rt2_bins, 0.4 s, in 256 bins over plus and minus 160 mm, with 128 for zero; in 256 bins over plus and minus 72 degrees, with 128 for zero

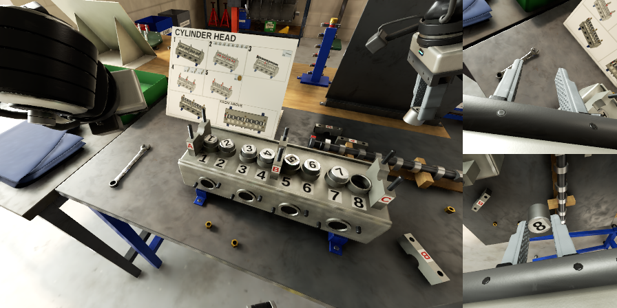R 372 -420 233, -15 -31 -94, 89 -45 1, 30. L 442 143 239, 74 20 -65, 26 -97 0, 45. Base. Head -9 46. Camera 119 -13 433, 68 -11 -72, -16 -99 0

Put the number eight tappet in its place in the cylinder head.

0 92 187 157 128 128 124 207 128 128 128 128 128 128 150 128 128 128 128 128
